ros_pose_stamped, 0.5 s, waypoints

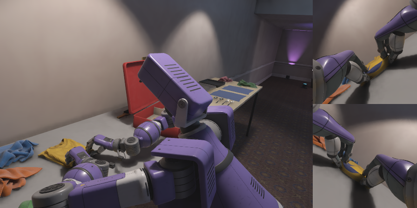R 618 -30 24, 68 19 -71, 68 19 71, 3, tips 16 36 125, 21 54 126, 4 53 128, -13 48 122. L 617 64 24, 69 -17 -71, -68 18 -71, 2, tips 15 -36 125, 22 -54 126, 4 -52 127, -12 -47 122. Base. Camera -53 686 604, 40 -86 -31, -89 -45 9
right_pose: {position: {x: 0.6182, y: -0.0299, z: 0.0237}, orientation: {x: 0.559, y: 0.736, z: 0.305, w: 0.231}}
right_gripper: {position: 0.0025}
right_thumb: {thumb_x: 0.0156, thumb_y: 0.0358, thumb_z: 0.1254}
right_index: {index_x: 0.0212, index_y: 0.0537, index_z: 0.1263}
right_middle: {middle_x: 0.0044, middle_y: 0.0529, middle_z: 0.1276}
right_ring: {ring_x: -0.0128, ring_y: 0.0483, ring_z: 0.1225}
left_pose: {position: {x: 0.6171, y: 0.0639, z: 0.0243}, orientation: {x: -0.565, y: 0.731, z: -0.302, w: 0.236}}
left_gripper: {position: 0.0019}
left_thumb: {thumb_x: 0.0153, thumb_y: -0.0358, thumb_z: 0.1253}
left_index: {index_x: 0.0218, index_y: -0.0536, index_z: 0.1264}
left_middle: {middle_x: 0.0041, middle_y: -0.0518, middle_z: 0.1274}
left_ring: {ring_x: -0.0123, ring_y: -0.0472, ring_z: 0.1220}
base: {forward: 0.0000, left: 0.0000, turn_left: 0.000}

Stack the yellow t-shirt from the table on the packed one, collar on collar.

right_pose: {position: {x: 0.6199, y: -0.0298, z: 0.0516}, orientation: {x: 0.559, y: 0.736, z: 0.305, w: 0.230}}
right_gripper: {position: 0.0000}
right_thumb: {thumb_x: 0.0226, thumb_y: 0.0858, thumb_z: 0.0954}
right_index: {index_x: 0.0182, index_y: 0.0226, index_z: 0.1104}
right_middle: {middle_x: 0.0053, middle_y: 0.0328, middle_z: 0.1166}
right_ring: {ring_x: -0.0124, ring_y: 0.0473, ring_z: 0.1216}
left_pose: {position: {x: 0.6185, y: 0.0645, z: 0.0525}, orientation: {x: -0.565, y: 0.731, z: -0.301, w: 0.236}}
left_gripper: {position: 0.0000}
left_thumb: {thumb_x: 0.0222, thumb_y: -0.0852, thumb_z: 0.0949}
left_index: {index_x: 0.0178, index_y: -0.0239, index_z: 0.1103}
left_middle: {middle_x: 0.0054, middle_y: -0.0321, middle_z: 0.1160}
left_ring: {ring_x: -0.0123, ring_y: -0.0472, ring_z: 0.1219}
base: {forward: -0.0001, left: 0.0000, turn_left: 0.000}
